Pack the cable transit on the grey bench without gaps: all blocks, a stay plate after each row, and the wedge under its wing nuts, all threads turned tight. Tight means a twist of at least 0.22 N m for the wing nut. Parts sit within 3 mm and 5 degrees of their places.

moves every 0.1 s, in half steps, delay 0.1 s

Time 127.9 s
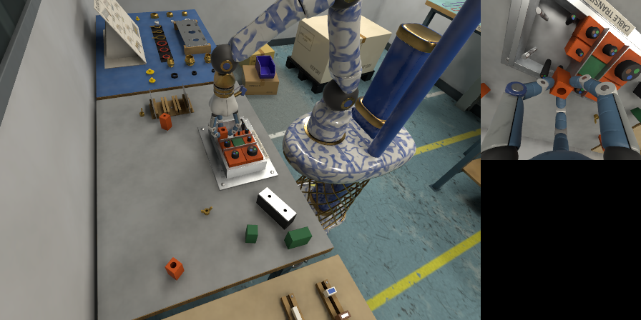C549 R497648411500600497532497405028t500480646i520513646m481511647e564543427

Rt500499500i501501500m499500500
Rt500498500i501501500m499501500
R500496500t500497500i502501499m499501499
R500494500t500497500i502502500m499502500
R500488500t500493500i505503500m495504499
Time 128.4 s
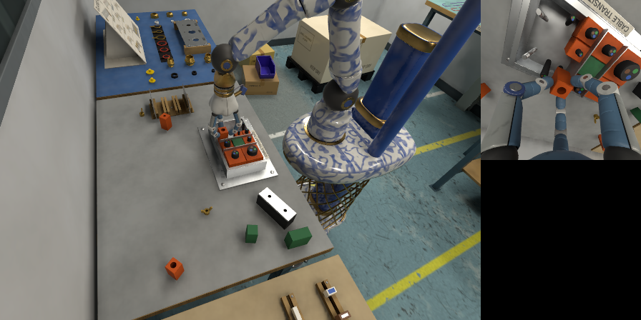C549 R497647411500600497532497405034t500477646i522514646m478512647e564543428

R500484500i504502500
R500480500t500495500i502500500m496502499
R500478500t500498501
R500486500t500499501
hold
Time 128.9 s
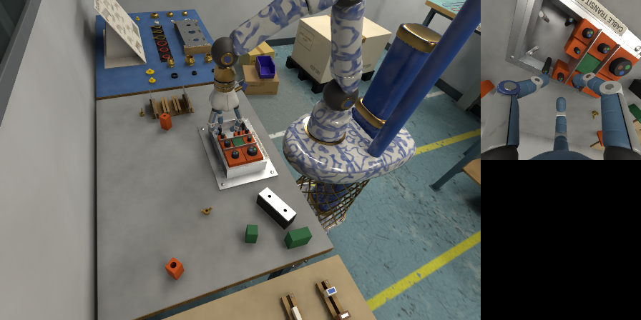C549 R498643411500600497532497405044t500470646i526515646m474516646e567542428

hold
hold
R505500482500502500500
R511500460500504500500t500497500i503502501m498501501
R519498433500506500500t500496500i504502501m497502501
